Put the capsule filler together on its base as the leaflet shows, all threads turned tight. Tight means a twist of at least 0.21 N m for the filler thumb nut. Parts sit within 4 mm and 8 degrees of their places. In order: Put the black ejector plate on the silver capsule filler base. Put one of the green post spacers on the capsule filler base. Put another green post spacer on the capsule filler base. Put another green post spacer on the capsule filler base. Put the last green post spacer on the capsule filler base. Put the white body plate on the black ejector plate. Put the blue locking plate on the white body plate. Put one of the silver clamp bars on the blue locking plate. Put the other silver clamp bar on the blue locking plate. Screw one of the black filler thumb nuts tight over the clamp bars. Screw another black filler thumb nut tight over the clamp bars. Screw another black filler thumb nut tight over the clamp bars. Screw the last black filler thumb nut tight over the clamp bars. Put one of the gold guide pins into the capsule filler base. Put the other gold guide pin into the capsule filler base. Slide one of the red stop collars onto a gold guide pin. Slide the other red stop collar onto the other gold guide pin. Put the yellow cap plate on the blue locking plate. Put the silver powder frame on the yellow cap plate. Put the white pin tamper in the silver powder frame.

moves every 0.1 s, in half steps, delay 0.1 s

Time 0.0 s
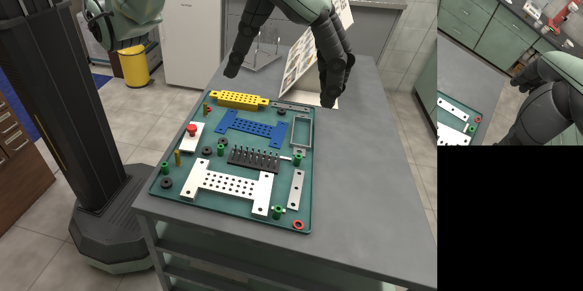C542 R520544334500600500593500464115t519487648i527625649m505626650r484626645e450544390

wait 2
Ri501500500m501500500r500488501
Ri502500500m502500500r500451492
Ri503500500m502500500r502429465
Rm502500500r503438437
Rr503470443
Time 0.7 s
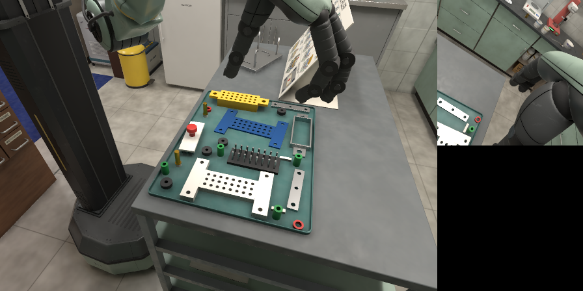C542 R520544334500600500593500464115t519487648i529625649m507626650r483578637e450544390

hold
Rr500500491
Ri500499500r500500498
R500506502500504500500t500504501i500494501m500496500
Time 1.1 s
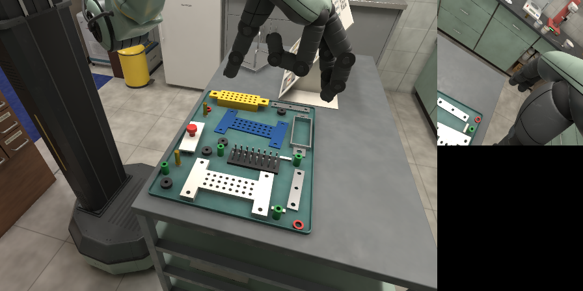C542 R520544334500600500593500464115t519487647i530625649m508626650r486548580e450544390

R501514506500510500500t500507501i500491501m500493500
R501522515500516500500t500510501i500489500m500490500
R502530519500524500500t500510500i500489500m500489500
R503534523500530500500t500511500i500489500m500489500
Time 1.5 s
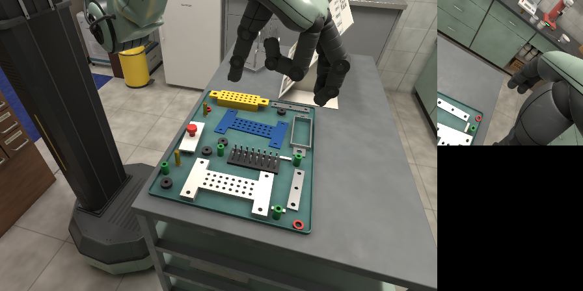C542 R521547336500600500591500458104t520494649i530615650m508619650r486548580e450546393

R502536525500534500500t500511500i501490500m500489500
R502536527500534500500t500511500i501489500m500489500
R502538527498536501500t500511500i500489500m500489500
R504540528500536502500t500511500i500489500m500489500
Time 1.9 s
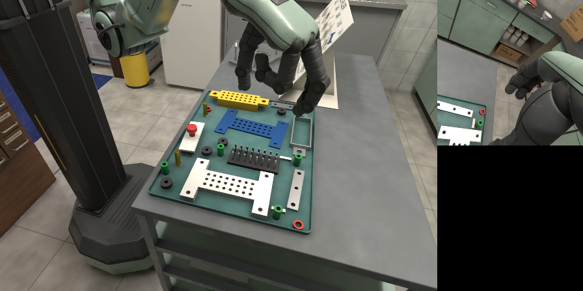C542 R521555341501600501577500437077t520507649i531602650m508605650r486548580e448553403

R504540528500536500500t500510500i500490500m500489500
R504540526500536500500t500510500i500495500m500494500
R502540525500534502500t500502500i500497500m500495500
R502542527500534502500t500502500m500496500
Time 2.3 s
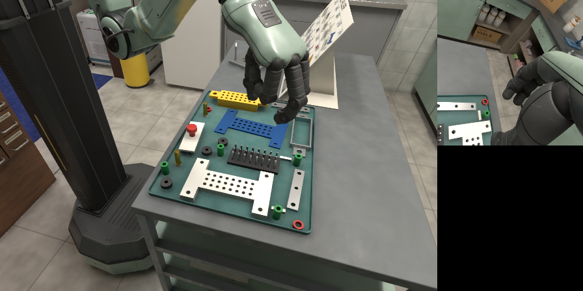C542 R522563347500600500557500418052t520520649i531590650m508592650r486548580e447558412

R502542527498536500500t500499500i500499500m500499500
R504544526498536500500t500508499i500495499m500497499r500500498
R504544526500536500500t500501500i500499500m500499500r501500500
R502544527500534500500t500503500i500499500m500498500r501500500
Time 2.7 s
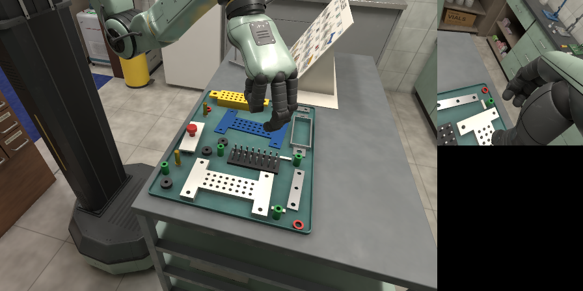C542 R522573352501600500532499405048t520522649i531588650m508590650r486548580e446561420

R502544527500534502500t500499500i500502500m500500501r500500501
R502546527500536502500
R504546526500536500500i500501500
R502546525500534500500
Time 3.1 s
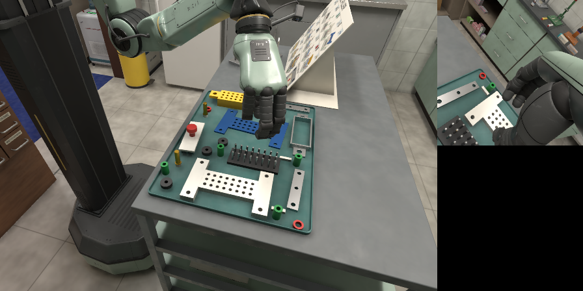C542 R523583358500600500505500400045t520524648i531588650m508588650r487548580e447562425

R502544525502534500500
R501540521502530500500
R502536517500524500500
R501532513500518500500
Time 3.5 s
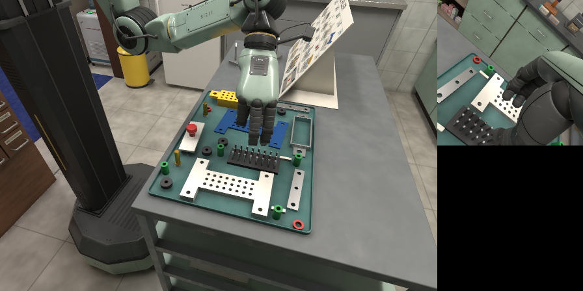C542 R523593364500600500480500402045t520524648i531588650m508589650r487548580e449561427

R502530511500512500500
R501522506
hold
hold
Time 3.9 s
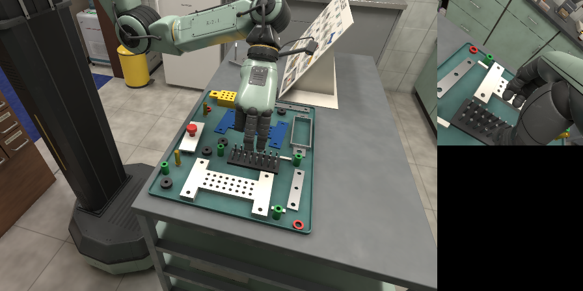C542 R523599366500600500470500405045t520524648i531588650m508588650r487548580e450561428

hold
hold
R500520500
R500540498
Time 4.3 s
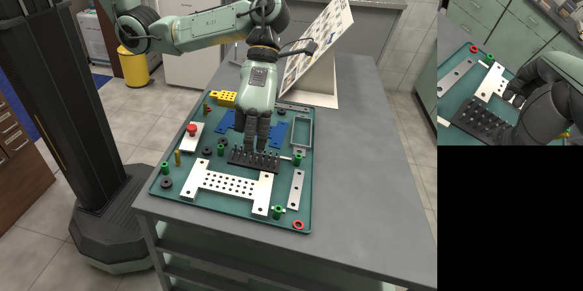C542 R523599366500600500471500404045t520524648i531588650m508588650r487548580e450561428

R500552500501502502500
R500552500
R500542500
R498530500
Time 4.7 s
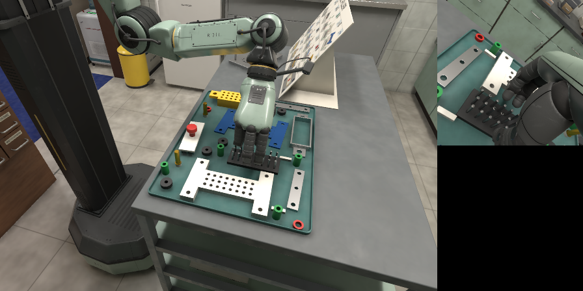C542 R523611366499600501470500405045t520524648i531588650m508588650r487548580e450561428

R498514500
hold
R500500500
hold
Rt500501500i500499500m500497499
Rt500504500i500495500m500494499
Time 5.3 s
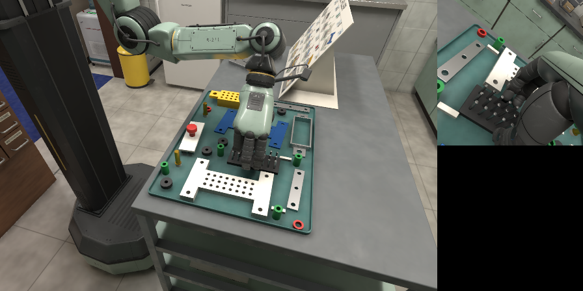C542 R523613366499600500470500405045t520524648i531588650m508588650r487548580e449562428

hold
Rt500504500i500495500m500495500
Rt500503500i500495500m500496500
Rt500503500i500495500m500496500
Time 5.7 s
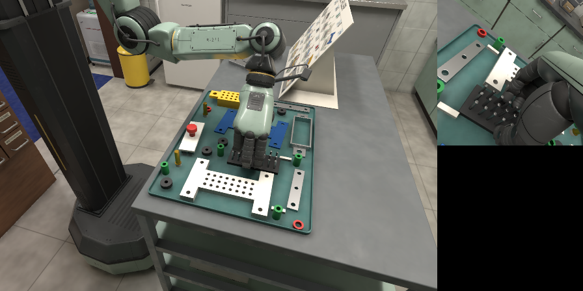C542 R523613366499600500470500405036t520528648i531583650m508583649r487548580e449562428

Rt500503500i500495500m500496500
Rt500503500i500495500m500496500
Rt499500500i499500500m500501500
Rt500505499i499498499m500499499r500500499
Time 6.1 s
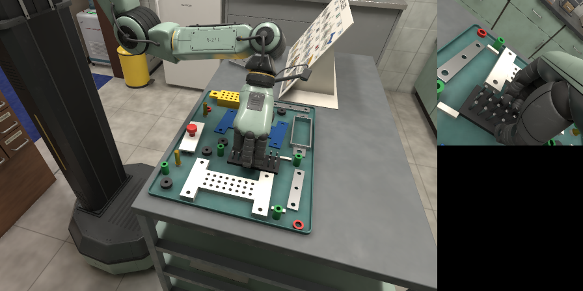C542 R523613366499600500470500405030t520530649i531578650m508579650r487548580e449562428

Rt500511497i499496498m500496498r500500497
Rt501515497i499493498m500493498r500500496
R500496500
R500486500i499492498r500500496
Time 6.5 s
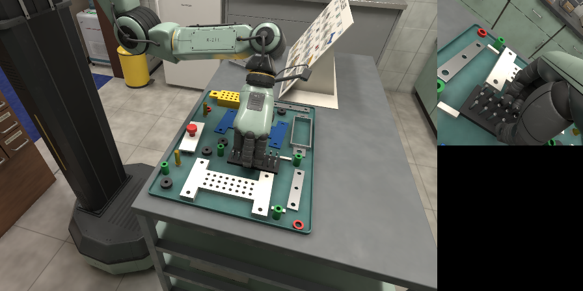C542 R523613366499600500470500405027t520532648i530578650m508578649r487548577e449562428

R501474504m500493498
R503460515500496500500t501513497r500500497
R504454528500494500500r500501497
R506462551500490500500
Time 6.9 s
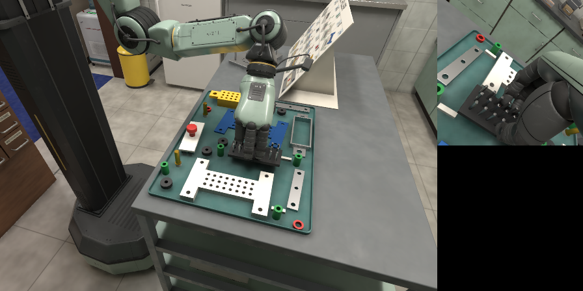C542 R524607368499600500472500404027t520532648i530578650m508578650r487548573e449562429

R509474574500484500500r500501497
R511480591500480500500
R513484600502478500500r500501497
R514486602502478500500
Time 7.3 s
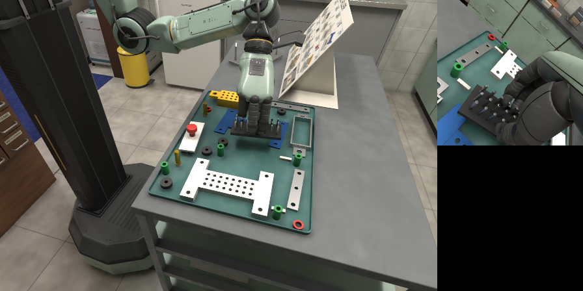C542 R526601385500600500484500401027t520532648i530578650m508578650r487549570e446564435

R514486604502478500500
R514484604500476500500r500502499
R514484604502476500500
R514484604502478500500
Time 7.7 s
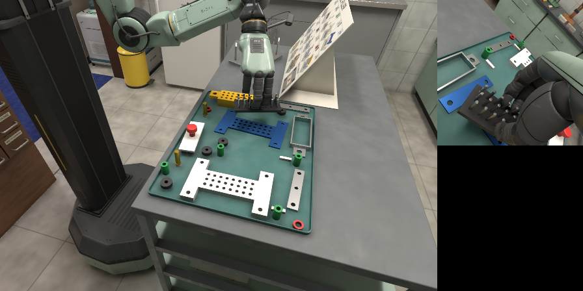C542 R529598408500600499501499400027t520532648i530578650m508578650r486551567e442566443

R514484604502478500500
R514486604502476500500
R514486604502476500500
R514484604502478500500
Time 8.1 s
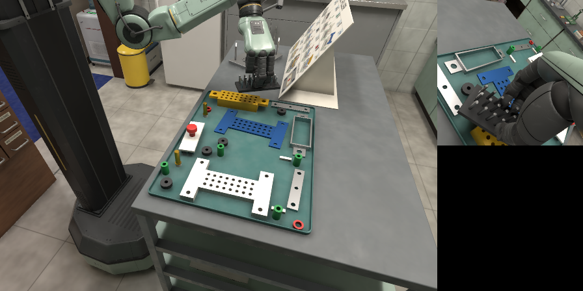C542 R531595431499600499519499402026t520532648i530578650m508578650r486552567e441566450

R514482604502478500500
R514484604502476500500
R514484604502476500500
R516484605502478500500
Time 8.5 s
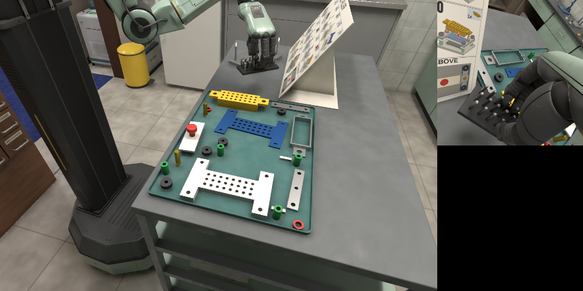C542 R534592454499600499536500407026t520532648i530578650m508578650r486552567e443565457

R514484604502478500500
R514486604502478500500
R514486604502476500500
R514490604502476500500
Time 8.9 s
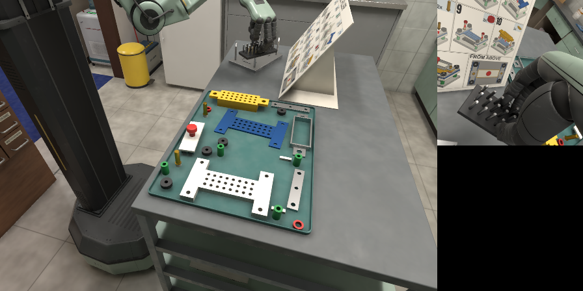C542 R538588477499600499551500414026t520532648i530578650m508578650r486552567e446563465

R512496604502478500500
R512498602502478500500
R514500596502478499500
R511506581502482499500
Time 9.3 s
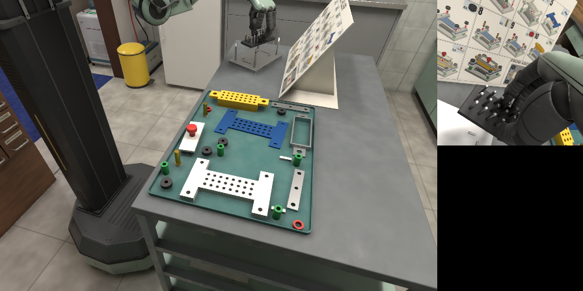C542 R540588500498600499565500424026t520532648i530578650m508578650r486552567e450558475

R507514563502486500500
R506534545500490500500
R505554530500492498500
R502566519
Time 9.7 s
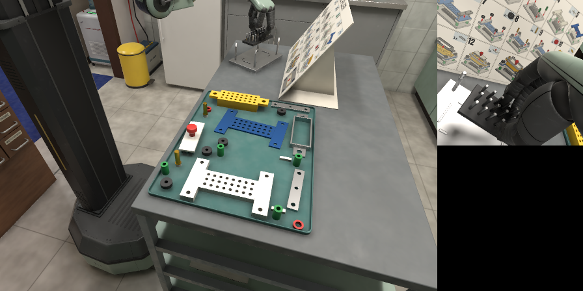C542 R542593513499600498572500431026t520532648i530578650m508578650r486552567e452555481

R500564510502498500500
R501550506502498500500
R500534502
R500518500
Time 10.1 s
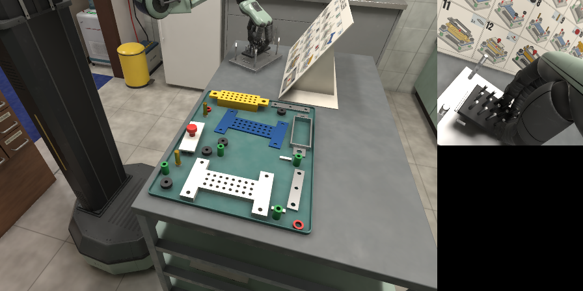C542 R543606516498600499574501432026t520532648i530578650m508578650r486552567e450556481

hold
Rt502514497i500493499
hold
hold
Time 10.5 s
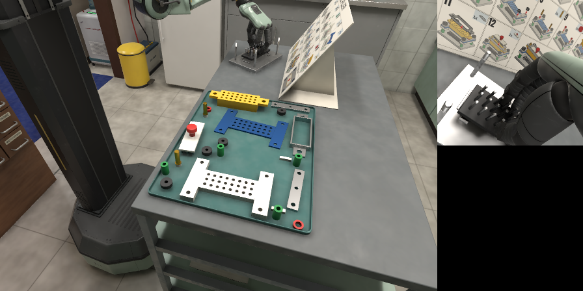C542 R543607515498600499574501432026t520532648i531578650m508578650r486552567e450556481

R503502497500498500500
R503506495500498502500
R503508497
R502506499
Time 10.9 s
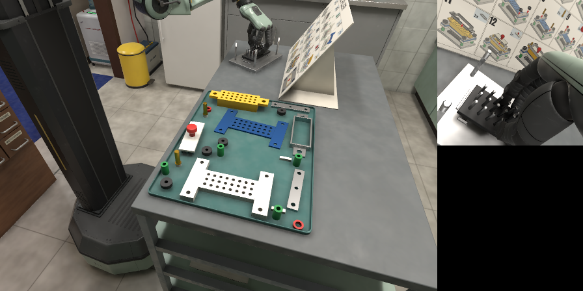C542 R543608515498600499574501433026t520532648i532578650m508578650r486552567e450556480

R500506498
R498508500
R498508500
R500506500
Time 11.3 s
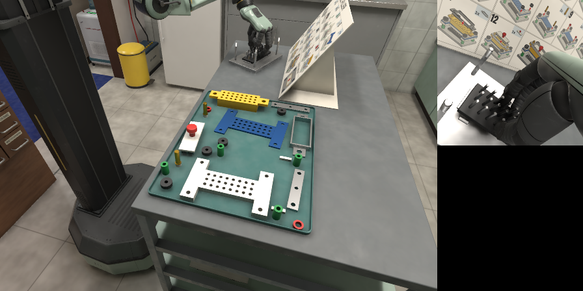C542 R543610515498600499574501433026t520532648i532578650m508578650r486552567e451556480

R500506500
hold
hold
R497502497
R497500495
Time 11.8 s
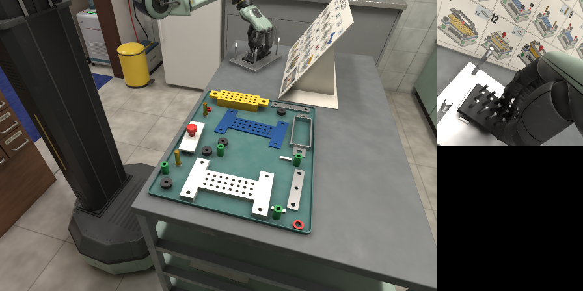C542 R543610515498600499574501433026t520532649i532577650m508578650r486552567e451556480

R501500496
R505500497
R506502501
R503502505
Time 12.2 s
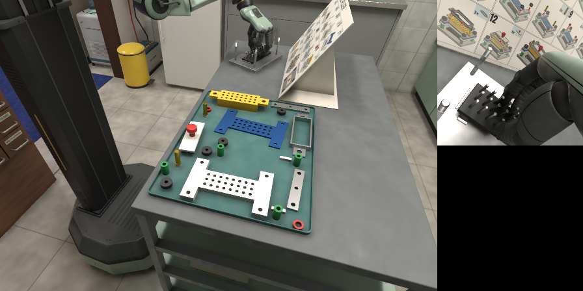C542 R543610514498600499574501433026t521532649i532577650m508577650r486552567e450556480

R501502506
R497502505
R493502502
R492504498
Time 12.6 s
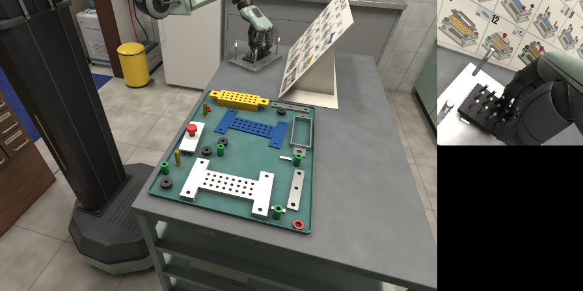C542 R543610515498600499574501433026t520532649i532577650m508577650r486552567e451556481

R495504495
R498504493
R501504496
R504500499
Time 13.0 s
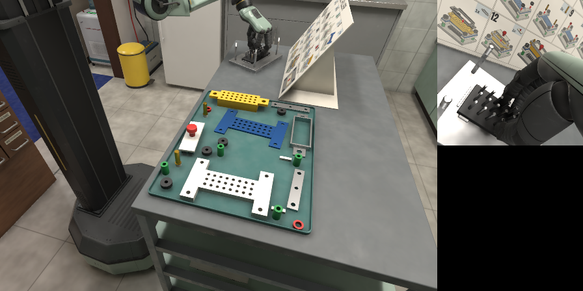C542 R543611515498600499574501433026t520532649i532577650m508577650r486552567e450556480

hold
R502502500
hold
hold
R500500500
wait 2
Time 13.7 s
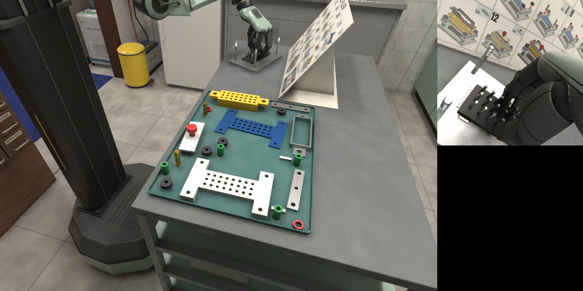C542 R543611515498600499574501433026t520532649i532577650m508577650r486552567e450556480

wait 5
Rt502513497i498494498
Rt501506499i499497499m500497499
Rt500499500i501500500m500500501
Ri501500500m500501500
Ri500501500
Rt500499500m500501499
Ri500502500m500502500
Rt500495500i500506500m500506500r500499501
Rt500493500i500508500m500508500r500498506
R500500500t500494500i499507500m500506500r500497508
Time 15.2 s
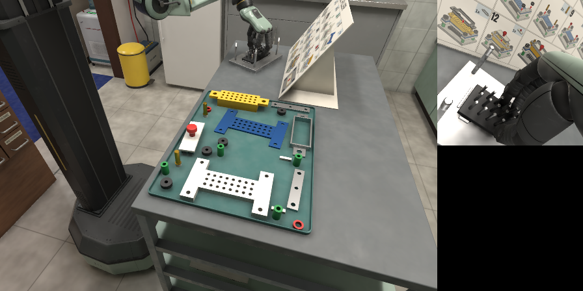C542 R543611515498600499574501433033t520529649i532581650m508581650r486552567e450556480

Rt500499500i499503500r500497508
Rr500499506
Rr500500504
Rr500500503
